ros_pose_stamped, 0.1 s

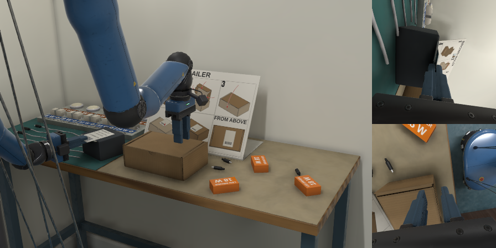R 514 -151 151, 0 0 -100, -100 1 0, 28. L 502 253 76, 96 -28 0, 0 0 100, 0. Base. Camera -636 -894 670, 80 50 -33, 52 -85 -3
right_pose: {position: {x: 0.5140, y: -0.1507, z: 0.1508}, orientation: {x: 0.703, y: -0.711, z: -0.001, w: 0.002}}
right_gripper: {position: 0.0281}
left_pose: {position: {x: 0.5017, y: 0.2532, z: 0.0759}, orientation: {x: 0.564, y: 0.426, z: 0.425, w: 0.566}}
left_gripper: {position: 0.0003}
base: {forward: 0.0000, left: 0.0000, turn_left: 0.000}

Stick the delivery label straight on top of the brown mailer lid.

right_pose: {position: {x: 0.5141, y: -0.1508, z: 0.1506}, orientation: {x: 0.703, y: -0.711, z: -0.001, w: 0.002}}
left_pose: {position: {x: 0.5001, y: 0.2544, z: 0.0986}, orientation: {x: 0.564, y: 0.426, z: 0.424, w: 0.566}}
base: {forward: 0.0001, left: -0.0001, turn_left: 0.000}
